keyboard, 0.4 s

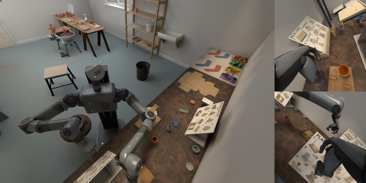R -270 841 257, 0 100 1, 81 1 -58, 14, tips 17 25 107, 26 67 109, 6 44 75, -13 40 67. L -27 885 45, -1 100 1, 18 -1 98, 21, tips 17 -20 108, 26 -70 109, 6 -44 75, -13 -40 66. Base. Camera 1859, 3 72 69, 100 -4 0

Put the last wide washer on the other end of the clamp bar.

L> a2 f101 s29 q3 x8 thumb 1 -5 -2 index 0 6 -1 middle 0 0 -1 ring 0 -1 -1
